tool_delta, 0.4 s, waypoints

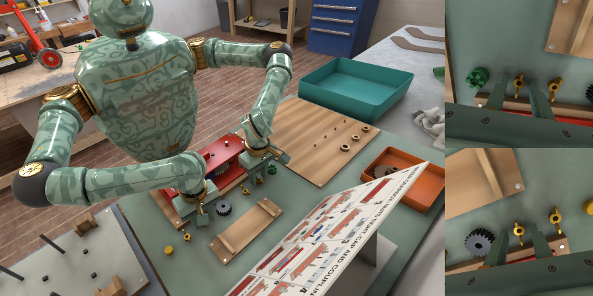R -123 569 344, 0 100 0, -84 0 -54, 36. L 46 570 483, 0 100 0, -82 0 -58, 36. Base. Camera 585, -8 66 74, 99 12 0

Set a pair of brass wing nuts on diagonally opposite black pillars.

R500500508500500500500 L500500508500500500500 B500500500
